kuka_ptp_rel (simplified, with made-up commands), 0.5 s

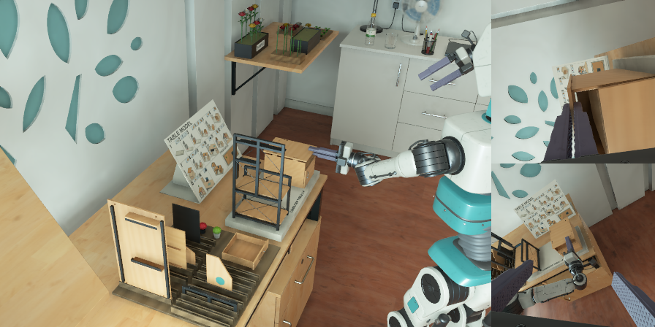R joints 97 47 -61 104 103 -72 -131, 504 -71 503, 38 65 -66, 35 -76 -55, 128. L joints 51 9 -79 46 -33 -88 -160, 687 296 161, 68 74 0, -4 4 -100, 5. Torso joints 380. Base. Camera -996 1180 1248, 80 -28 -52, -32 -95 2

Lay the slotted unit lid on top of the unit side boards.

L: PTP_REL {A1 -0.20, A2 0.34, A3 0.04, A4 0.40, A5 -0.19, A6 -0.18, A7 0.57}
L: GRIP(0.0)
